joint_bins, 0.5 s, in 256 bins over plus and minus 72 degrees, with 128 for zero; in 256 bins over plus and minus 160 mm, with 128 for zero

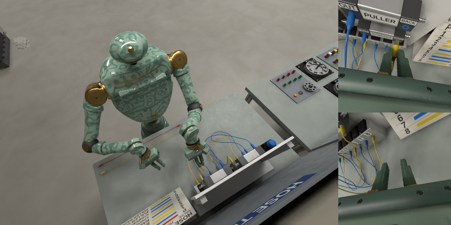R joints 30 38 -51 121 45 -78 93, 455 -106 169, 61 35 -71, 1 -90 -43, 26. L joints 46 2 -33 98 50 -127 78, 568 83 286, 61 0 -79, 0 -100 0, 12. Torso joints 469. Base. Camera 673 -94 1132, -47 18 -86, 46 88 -6

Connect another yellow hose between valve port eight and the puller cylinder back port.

128 128 128 128 128 128 128 59 136 127 124 111 123 144 121 0 128 128 128 128
